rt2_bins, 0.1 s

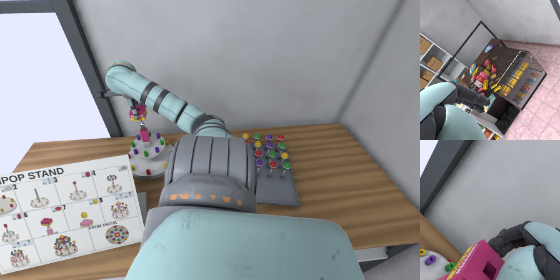R 320 -683 266, -1 4 -100, 17 -98 -4, 45, tips 12 9 104, 20 67 105, 5 67 105. L 417 291 606, 0 0 -100, -100 0 0, 81, tips 13 10 103, 18 -89 104, 3 -90 105. Base. Head -85 44. Camera 2 -83 719, 6 -72 -69, -100 -9 0

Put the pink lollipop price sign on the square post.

0 128 128 128 128 128 129 158 128 128 128 128 128 128 128 128 128 128 128 128 128 128 128 0 128 128 128 128 128 128 128 128 128 128 128 128 128 128
